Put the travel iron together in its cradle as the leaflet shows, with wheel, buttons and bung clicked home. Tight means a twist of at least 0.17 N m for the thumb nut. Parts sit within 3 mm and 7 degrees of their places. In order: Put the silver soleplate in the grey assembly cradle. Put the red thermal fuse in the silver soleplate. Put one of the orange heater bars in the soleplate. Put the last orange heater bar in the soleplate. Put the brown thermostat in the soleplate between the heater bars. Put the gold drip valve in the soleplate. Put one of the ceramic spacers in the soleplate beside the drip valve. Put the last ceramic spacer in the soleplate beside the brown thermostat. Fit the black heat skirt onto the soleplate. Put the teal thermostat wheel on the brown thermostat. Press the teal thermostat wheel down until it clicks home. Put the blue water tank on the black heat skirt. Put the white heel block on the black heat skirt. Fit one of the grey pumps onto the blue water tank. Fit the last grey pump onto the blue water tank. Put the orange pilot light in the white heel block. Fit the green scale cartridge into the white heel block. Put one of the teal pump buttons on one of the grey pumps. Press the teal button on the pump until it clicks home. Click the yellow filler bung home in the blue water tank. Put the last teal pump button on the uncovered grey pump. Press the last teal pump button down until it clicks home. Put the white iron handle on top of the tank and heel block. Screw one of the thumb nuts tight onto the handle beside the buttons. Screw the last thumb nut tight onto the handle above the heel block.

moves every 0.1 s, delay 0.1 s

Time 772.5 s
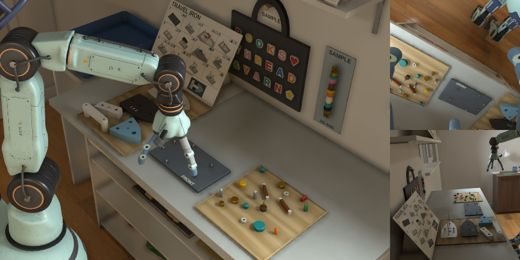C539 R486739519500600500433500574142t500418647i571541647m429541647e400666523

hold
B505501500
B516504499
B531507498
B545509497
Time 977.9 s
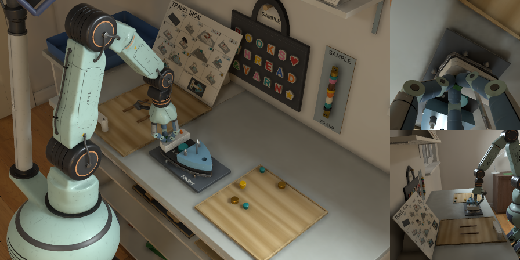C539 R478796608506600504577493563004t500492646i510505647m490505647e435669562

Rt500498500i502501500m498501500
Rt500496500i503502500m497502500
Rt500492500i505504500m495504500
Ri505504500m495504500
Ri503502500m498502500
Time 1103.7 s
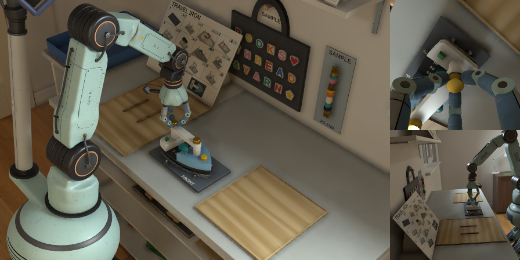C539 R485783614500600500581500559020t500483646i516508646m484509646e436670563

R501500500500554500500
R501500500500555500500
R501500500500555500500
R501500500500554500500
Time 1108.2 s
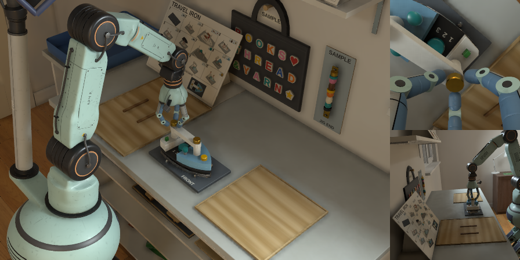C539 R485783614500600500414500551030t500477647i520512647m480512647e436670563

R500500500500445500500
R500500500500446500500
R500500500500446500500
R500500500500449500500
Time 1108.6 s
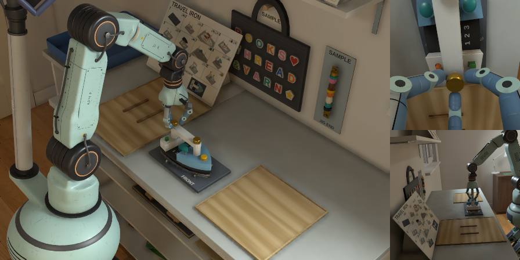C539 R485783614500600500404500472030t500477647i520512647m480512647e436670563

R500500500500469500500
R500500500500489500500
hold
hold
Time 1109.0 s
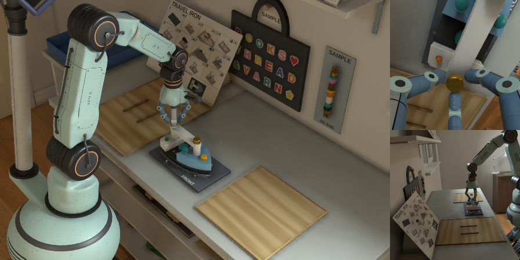C539 R485783614500600500415500447030t500477647i520512647m480512647e436670563

R500500500500501500500t500505500i495497500m505497500
R500500499500503500500
R500500499500506500500t500505500i495497500m505497500
R500500500500511499500t500501499i498499499m502499499
R500501500500527499500t500504498i494496497m506497497
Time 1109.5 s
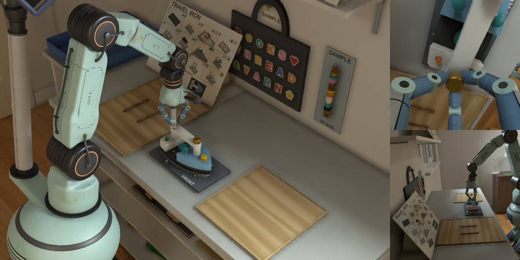C539 R485783614501600500411501455022t500481647i516510647m483510647e436670563

R500501500500544500500t500508496i490494494m510494494
R500500500501553500500t500509496i488494494m511492494
R500500500501554500500m510491494
R500499500500554500500
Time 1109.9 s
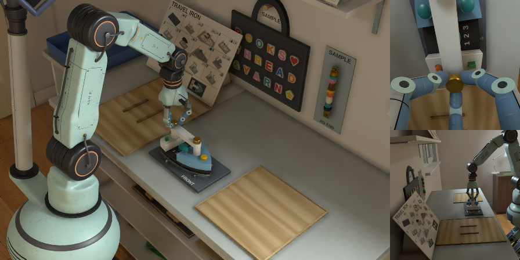C539 R485783614501600501401501516020t500482646i515508646m485510646e436670562

R501499500500555501500i489496495
R501500500500555500500
R501500500500555500500
R500499500500555500500
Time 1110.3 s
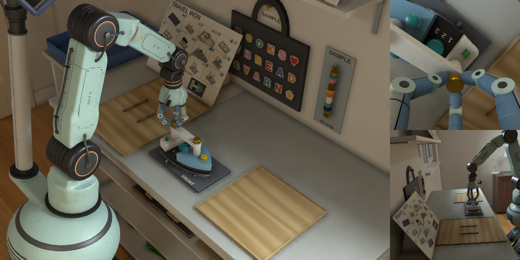C539 R485783614501600500444501583020t500482646i515509646m485510646e436670563

R501499500500554500500
R501500500500555500500m509490495
R501499500500555500500
R501499500500555500500
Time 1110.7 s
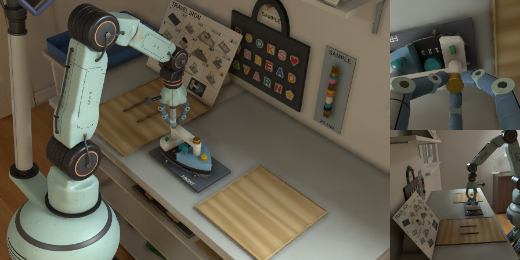C539 R485783614500600500522500598020t500482646i515509646m485510646e436670563

R501500500500554500500
R500500499501554500500
R500499499501554499500
R500499499500555500500
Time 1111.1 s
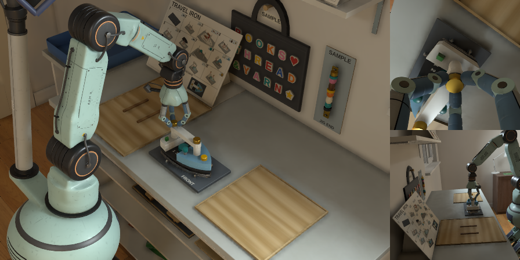C539 R485783614500600500586500551020t500482646i515509646m485510646e436670563

R500500500500555500500
R501500500500555500500i488496495m509490494
R500499499500554500500
R500500499500555500500
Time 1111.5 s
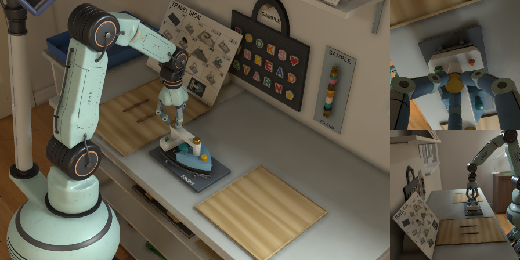C539 R485783614500600500593500463020t500482646i515509646m484509646e436670563

R500500500500555500500
R500499500500554500500
R500499500500554500500
R499500500500555500500
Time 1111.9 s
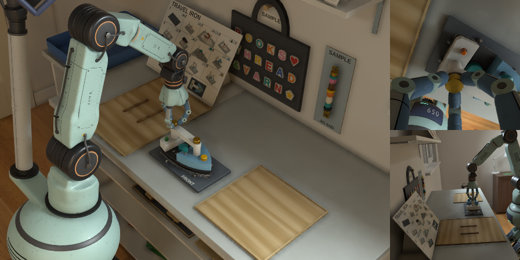C539 R485783614500600500546500411020t500482646i514509646m484509647e436670563

R499500500500555500500
R499499500500554499500
R500499501500551499500
R500500501500532500500
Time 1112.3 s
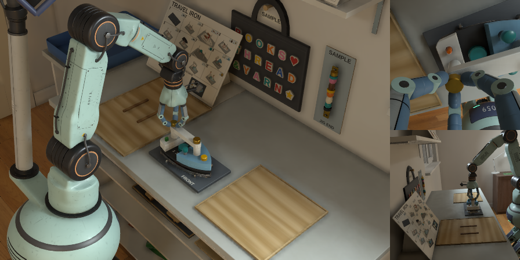C539 R485783614501600501467501406020t500482646i514509646m484509647e436670563

Ri490495495
hold
hold
R499499501500499500500t500504498i495497497m505495497
R499499501500497500500t500501500i499500500m500500501
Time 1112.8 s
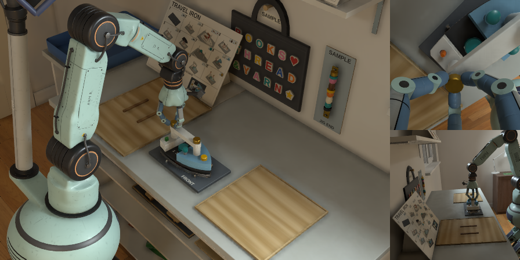C539 R485784614501600500450501414020t500482646i514509646m484509647e436670563

R500499500500493500500t500498500i502501500m498501500
R500499500500487500500t500496500i503502500m497502500
R499500500500471500500
R500500500500455500500t500499500
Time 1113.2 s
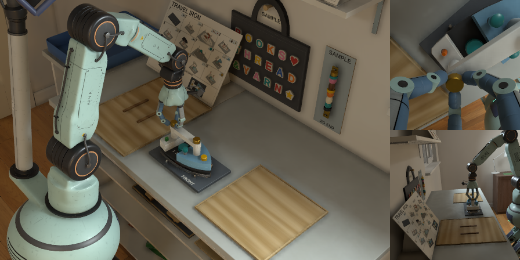C539 R485783614501600500464501407026t500479646i517511647m481510647e436670563

R500500500500448500500i502501500
R500500500500445500500t500500501
R500500500500445500500t500499500i502500500
R500500500500445500500t500499500
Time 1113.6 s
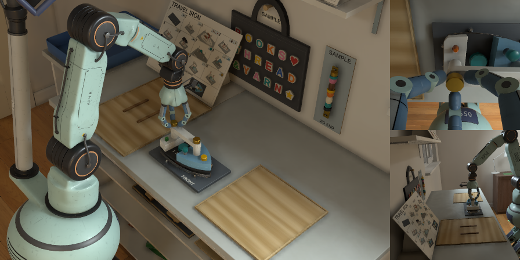C539 R485783614500600501541500409029t500478647i519512647m480511647e436670563

R500500500500446500500
R500500500500445500500
R500500500500446500500
R500500500500445500500
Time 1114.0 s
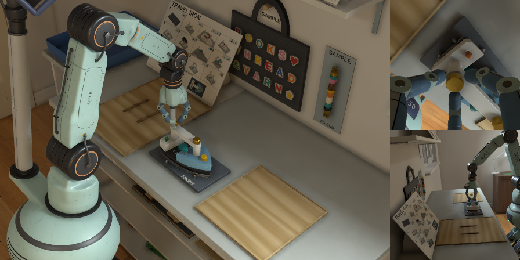C539 R485783614500600501594500467030t500477646i520512647m480511647e436670563

R500500500499446500500
R500500500499445500500
R500500500500446500500
R500500500500446500500
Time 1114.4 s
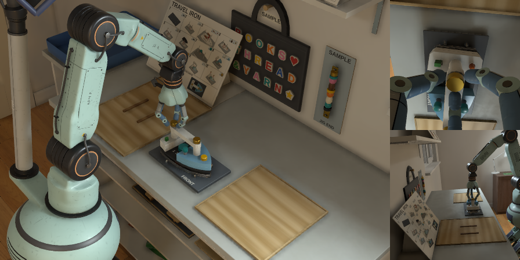C539 R485783614500600500589500546030t500477646i520512647m480511647e436670563

R500500500500446500500
R500500500500446500500
R500500500499445500500
R500500500499446500500
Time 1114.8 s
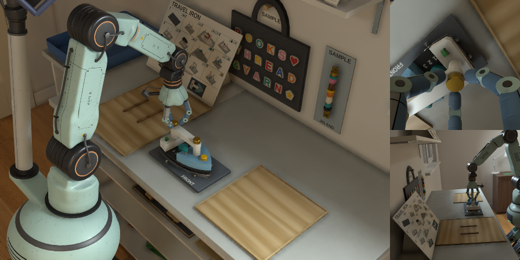C539 R485783614501600500518500598030t500477646i520512647m480511647e436670563

R500500501500446500500
R500500500500446500500
R500500500500446500500
R500500500500446500500
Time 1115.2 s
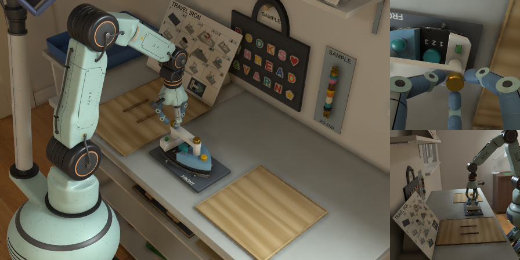C539 R485783614501600500449500586030t500477646i520512647m480511647e436670563

R500500500500446500500
R500500500500445500500
R500500500500445500500
R500500500500445500500
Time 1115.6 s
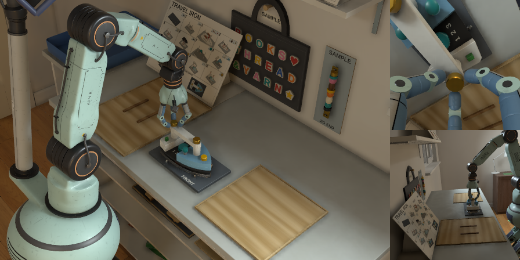C539 R485783614501600501402500522030t500477646i520512647m480511647e436670563

R500500500500446499500
R500500500500449499500
R500500500500469500500
R500500500500489500500
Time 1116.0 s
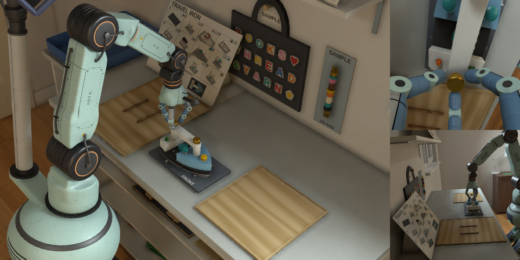C539 R485783614501600501414501449030t500477646i520512647m480511647e436670562

hold
hold
R500500499499502500500t500505500i496497500m505497500
R500500499499504500500
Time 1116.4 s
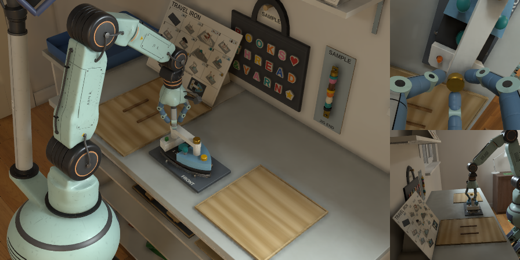C539 R485783614501600500415501447028t500478646i519511647m481511647e436670562

R500501500500505500500t500505500i495497500m505497500
R500501500500510500500t500501500i499500500m502499499
R500500500500527500500t500503498i495498497m506496496
R500500500500543500500t500506497i492496496m510494495
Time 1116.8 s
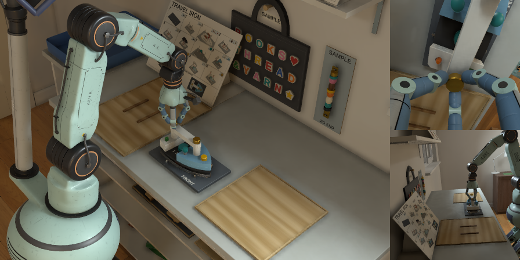C539 R485783614501600500409501458022t500481647i517509647m483510647e436670563

R500500500500551500500t500507497i491495496m509493495
R500500500500553500500t500507497i491495496m510493495
R500500500501553500500t500508497i490495495m511492495
R500500500501553500500t500508496i489495494m511492494
